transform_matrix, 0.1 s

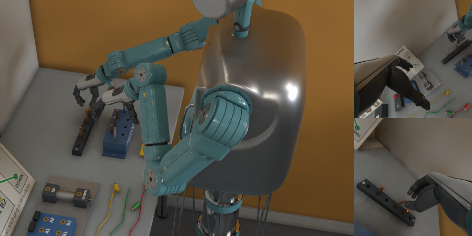R 530 -308 130, 7 0 -100, 100 -1 7, 17, tips 15 31 125, 24 62 125, 6 63 125. L 346 -23 351, 0 0 -100, -100 0 0, 96, tips 15 12 123, 21 -106 124, 4 -106 125. Base. Camera 13 1217 1565, 9 -72 -69, -99 -16 4
right matrix: 0.005 0.998 0.066 0.530 1.000 -0.005 0.002 -0.308 0.002 0.066 -0.998 0.130; gripper: 0.017; thumb: 0.015 0.031 0.125; index: 0.024 0.062 0.125; middle: 0.006 0.063 0.125
left matrix: 0.000 -1.000 0.000 0.346 -1.000 0.000 0.000 -0.023 0.000 0.000 -1.000 0.351; gripper: 0.096; thumb: 0.015 0.012 0.123; index: 0.021 -0.106 0.124; middle: 0.004 -0.106 0.125
base: 0.000 0.000 0.000

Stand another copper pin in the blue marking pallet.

right matrix: 0.005 0.998 0.070 0.532 1.000 -0.005 -0.001 -0.309 0.000 0.070 -0.998 0.128; thumb: 0.015 0.032 0.125; middle: 0.006 0.062 0.125
